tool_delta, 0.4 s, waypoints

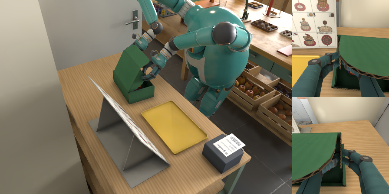R -90 746 1199, -68 64 -36, -48 -1 88, 0, tips 0 -6 144, 12 9 146, -12 8 146. L 2 744 1022, -69 62 -38, -48 1 88, 0, tips 0 7 145, 12 -9 146, -12 -7 146. Base. Camera 888, 1 65 76, 100 -2 0

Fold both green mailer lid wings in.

R476501505502520498500t500512494i500486494m500491496 L477499504499521501500t500487493i500512495m500509496 B500500500
